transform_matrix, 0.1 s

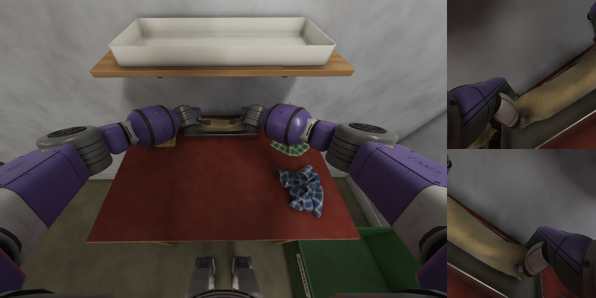R 634 -99 37, 18 0 -98, 98 0 18, 1, tips 16 35 125, 20 52 126, 1 50 126, -12 47 121. L 631 124 37, 18 0 -98, -98 0 -18, 0, tips 17 -35 125, 22 -52 126, 2 -47 125, -12 -47 122. Base. Head 0 54. Camera 98 0 567, 58 0 -81, 0 -100 0
right matrix: 0.000 0.983 0.184 0.634 1.000 0.000 0.001 -0.099 0.001 0.184 -0.983 0.037; gripper: 0.001; thumb: 0.016 0.035 0.125; index: 0.020 0.052 0.126; middle: 0.001 0.050 0.126; ring: -0.012 0.047 0.121
left matrix: 0.002 -0.983 0.184 0.631 -1.000 -0.001 0.004 0.124 -0.004 -0.184 -0.983 0.037; gripper: 0.000; thumb: 0.017 -0.035 0.125; index: 0.022 -0.052 0.126; middle: 0.002 -0.047 0.125; ring: -0.012 -0.047 0.122
base: 0.000 0.000 0.000
head: -0.001 0.949

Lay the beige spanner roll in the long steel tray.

right matrix: 0.000 0.989 0.146 0.633 1.000 -0.001 0.001 -0.099 0.001 0.146 -0.989 0.030; gripper: 0.000; thumb: 0.019 0.067 0.111; index: 0.019 0.032 0.117; middle: 0.004 0.039 0.120
left matrix: 0.002 -0.989 0.146 0.629 -1.000 -0.003 -0.004 0.123 0.005 -0.146 -0.989 0.031; thumb: 0.018 -0.066 0.111; index: 0.019 -0.031 0.117; middle: 0.004 -0.040 0.120
head: -0.002 0.947
